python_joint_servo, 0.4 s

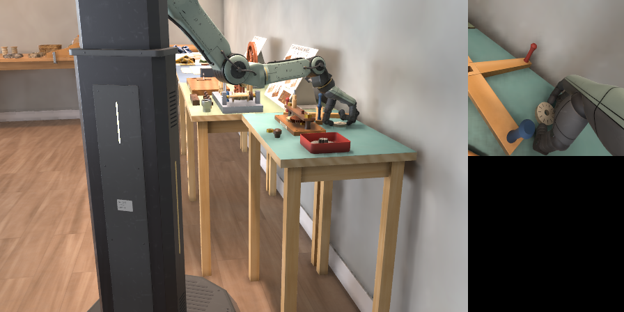R joints 46 33 61 -14 -59 23, 562 -534 802, 0 0 -100, 41 -91 0, 32, tips 21 21 132, 22 91 133, 8 53 89, -13 49 80. Torso joints 650. Base. Camera -1243 -601 1216, 92 25 -29, 26 -97 -1
arm.servo_j([0.804, 0.579, 1.063, -0.241, -1.038, 0.406])
arm.gripper.move(0.032)
arm.move_thumb(0.021, 0.021, 0.132)
arm.move_index(0.022, 0.091, 0.133)
arm.move_middle(0.008, 0.053, 0.089)
arm.move_ring(-0.013, 0.049, 0.080)
torso.move(0.650)
base.move(0.000, 0.000, 0.000)

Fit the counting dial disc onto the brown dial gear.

arm.servo_j([0.804, 0.579, 1.055, -0.242, -1.030, 0.408])
arm.gripper.move(0.025)
arm.move_thumb(0.022, 0.025, 0.130)
arm.move_index(0.022, 0.088, 0.130)
